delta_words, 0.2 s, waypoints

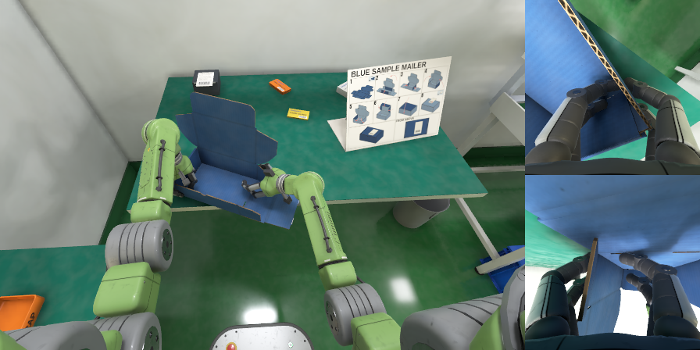R -32 696 501, -63 59 51, -58 8 -81, 32, tips 19 -31 147, 18 17 143, -18 29 146, -18 -35 147. L -266 700 472, 1 100 0, -83 1 -56, 1, tips 19 22 145, 18 6 139, -18 -15 143, -18 26 145. Base. Camera 724, 0 80 60, 100 0 0

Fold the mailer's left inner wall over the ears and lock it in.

R left 1 down 13 near 3 tipaway 0 open 6t500502500i500509503m500499500r500503500 L near 1 tipaway 0 close 1r500500500 B500500500
